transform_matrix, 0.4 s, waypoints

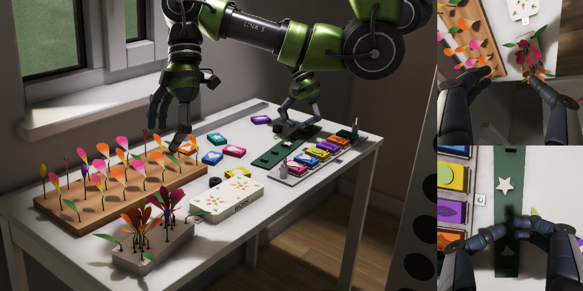R 372 -159 40, -1 27 -96, 97 25 6, 10, tips 0 -14 129, 12 13 131, -12 13 130. L 317 421 221, 24 14 -96, -92 35 -18, 64, tips 0 41 146, 12 -40 147, -12 -40 147. Base. Camera -318 1021 608, 58 -69 -43, -76 -65 4
right matrix: -0.253 0.967 -0.013 0.372 0.931 0.247 0.268 -0.159 0.262 0.056 -0.963 0.040; gripper: 0.010; thumb: 0.000 -0.014 0.129; index: 0.012 0.013 0.131; middle: -0.012 0.013 0.130
left matrix: -0.311 -0.920 0.240 0.317 -0.926 0.350 0.140 0.421 -0.213 -0.179 -0.961 0.221; gripper: 0.064; thumb: 0.000 0.041 0.146; index: 0.012 -0.040 0.147; middle: -0.012 -0.040 0.147
base: 0.000 0.000 0.000

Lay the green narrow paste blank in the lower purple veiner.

right matrix: -0.346 0.938 0.019 0.394 0.926 0.338 0.166 -0.153 0.149 0.075 -0.986 0.063; gripper: 0.022; thumb: 0.000 -0.020 0.130; index: 0.012 0.019 0.131; middle: -0.012 0.019 0.131
left matrix: -0.311 -0.920 0.240 0.317 -0.926 0.350 0.140 0.422 -0.213 -0.179 -0.961 0.221; index: 0.012 -0.039 0.147
base: 0.000 0.000 0.001
